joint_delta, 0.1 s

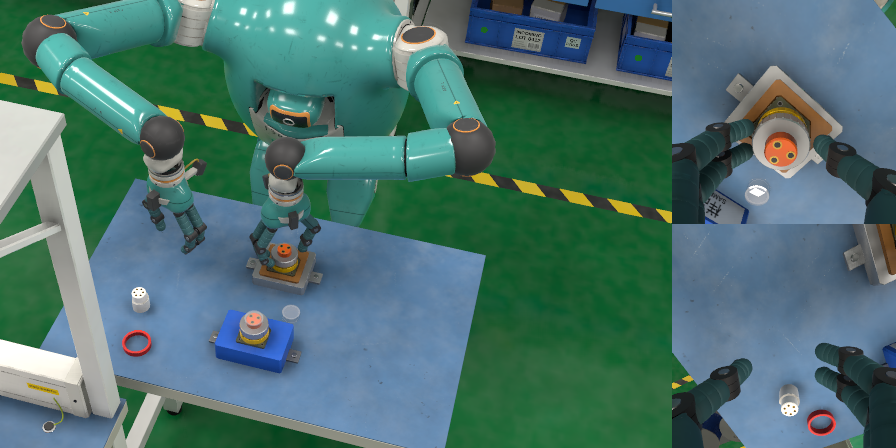R joints 129 62 -89 102 107 -83 -1, 507 -119 906, -1 1 -100, 40 92 0, 54, tips 0 -36 146, 12 35 147, -12 35 147. L joints 124 56 -85 112 -80 81 -149, 452 70 859, 1 0 -100, -62 78 -1, 51, tips 0 34 145, 12 -33 147, -12 -34 147. Torso joints 364. Base. Camera 1608 408 2263, -66 -14 -74, -25 97 4

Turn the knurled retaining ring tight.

R500500500500500500500501t500500500i500500500m500500500 L507498491500504495732504t500502500i500498500m500498500
